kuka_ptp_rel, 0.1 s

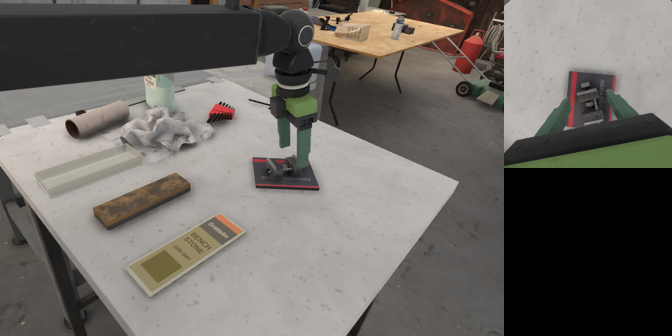R joints 57 371 -2 -79 13, 555 -792 62, 7 -18 -98, -94 -35 0, 74. Torso joints 744. Camera -84 -641 433, 83 -8 -55, -3 -99 10

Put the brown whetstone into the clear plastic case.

PTP_REL {A1 -0.23, A2 -18.1, A3 0.15, A4 -0.60, A5 -1.52}
